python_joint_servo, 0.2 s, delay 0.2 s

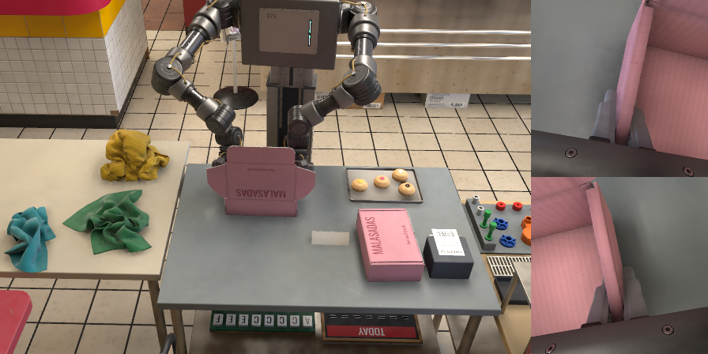R joints 77 23 -111 94 -52 -36 -30, 574 -159 808, 43 3 -90, 8 -100 0, 9. L joints 82 5 -122 90 -57 -33 -1, 553 80 806, 42 4 -90, 7 -100 -1, 9. Torso joints 781. Camera 2071 164 2092, -78 -10 -62, -13 99 0
right.servo_j([1.337, 0.405, -1.932, 1.634, -0.904, -0.635, -0.531])
right.gripper.move(0.009)
left.servo_j([1.438, 0.082, -2.132, 1.567, -1.003, -0.570, -0.013])
left.gripper.move(0.009)
torso.move(0.781)

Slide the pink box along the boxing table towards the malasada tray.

right.servo_j([1.336, 0.259, -1.923, 1.509, -0.936, -0.599, -0.492])
right.gripper.move(0.026)
left.servo_j([1.458, 0.205, -2.164, 1.606, -0.931, -0.572, -0.110])
left.gripper.move(0.026)
